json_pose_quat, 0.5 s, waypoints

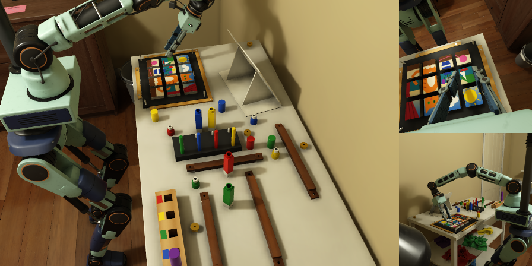R 443 286 877, -58 0 -82, 0 100 0, 38. Base. Camera 383 -995 1730, 9 68 -73, 98 -17 -4
{"arm": {"position": [0.443, 0.286, 0.877], "rotation": [0.304, -0.002, -0.953, 0.000], "gripper": 0.038}, "base": [0.000, 0.000, 0.000]}

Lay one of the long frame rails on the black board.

{"arm": {"position": [0.444, 0.286, 0.877], "rotation": [0.302, -0.002, -0.953, 0.000]}, "base": [0.000, -0.050, -0.002]}
